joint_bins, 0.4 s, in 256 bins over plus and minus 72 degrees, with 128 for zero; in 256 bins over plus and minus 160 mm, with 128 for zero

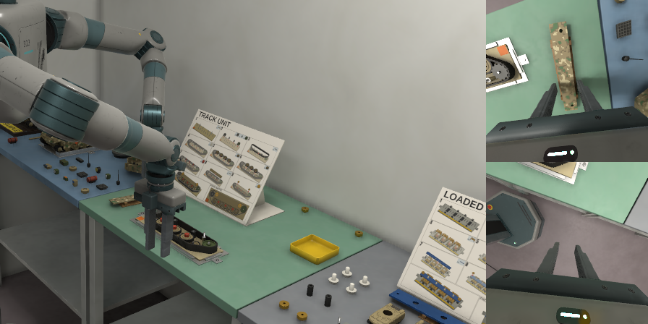R joints 90 47 -119 113 -102 63 12, 523 -267 927, 0 0 -100, 83 -56 -1, 40. L joints 75 55 -121 124 -125 61 -60, 400 297 837, 0 0 -100, -62 78 0, 52. Torso joints 844. Base. Camera 731 -1581 1658, -1 94 -35, 100 4 8

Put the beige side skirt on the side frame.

128 128 128 128 128 128 128 80 127 127 128 127 127 127 128 103 128 128 128 128
